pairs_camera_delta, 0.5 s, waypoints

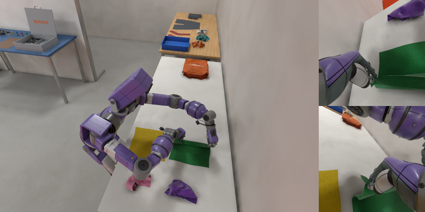R 136 232 1367, 1 63 78, 73 -54 42, 0, tips 15 41 124, 21 55 126, 4 55 125, -12 49 122. L 352 271 1327, 2 63 78, -29 -74 60, 0, tips 12 -47 121, 22 -53 125, 3 -55 125, -12 -49 122. Base. Camera 1956, 2 -75 -66

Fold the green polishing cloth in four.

R: position x=-11 y=+35 z=-31 rotation rx=+4.8 ry=+1.7 rz=+1.0 thumb thumb_x=+5 thumb_y=+33 thumb_z=-17 index index_x=-1 index_y=-21 index_z=-10 middle middle_x=+1 middle_y=-11 middle_z=-6 | L: position x=-11 y=+34 z=-31 rotation rx=+4.4 ry=+0.0 rz=-1.4 thumb thumb_x=+7 thumb_y=-25 thumb_z=-14 index index_x=-2 index_y=+19 index_z=-9 middle middle_x=+2 middle_y=+11 middle_z=-6 ring ring_x=+0 ring_y=+1 ring_z=+0 | base forward=+0 left=+0 turn_left=+0.0
